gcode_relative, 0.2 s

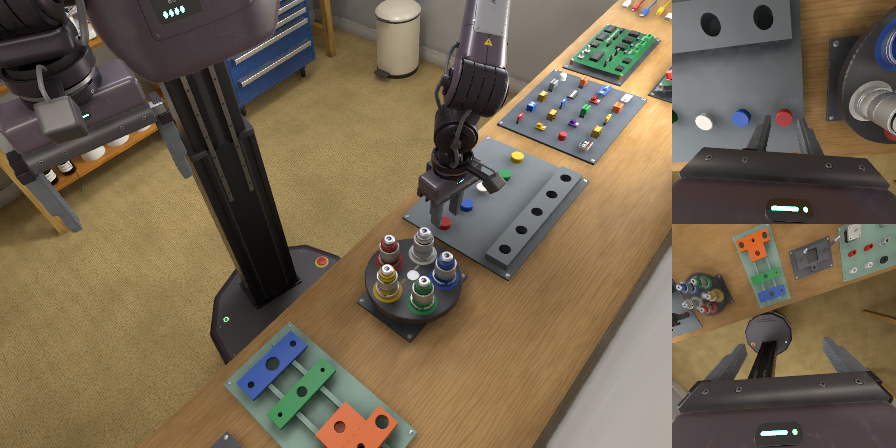R 394 -205 1258, 0 0 -100, 0 -100 0, 110. L 399 261 890, 0 0 -100, 3 -100 0, 37. Base. Camera 813 -184 1581, -58 29 -76, 55 83 -10

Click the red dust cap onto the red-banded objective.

T2 G91 G1 X-0.1 Y-0.3 Z-12.8
